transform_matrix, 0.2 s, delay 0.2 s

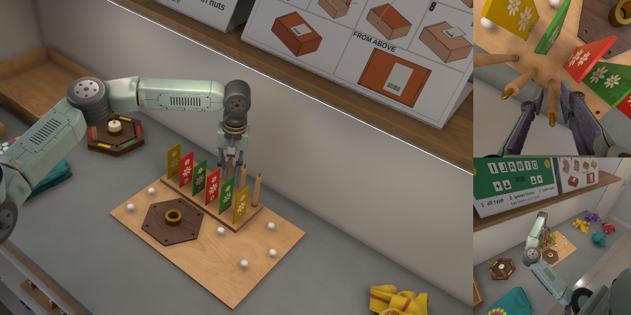R 814 -210 96, 0 0 -100, -55 84 0, 29. Base. Camera -28 -775 1025, 63 41 -66, 61 -79 9
matrix: -0.835 -0.550 -0.002 0.814 -0.550 0.835 -0.003 -0.210 0.003 -0.002 -1.000 0.096; gripper: 0.029
base: 0.000 0.000 0.000

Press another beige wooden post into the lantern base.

gripper: 0.000
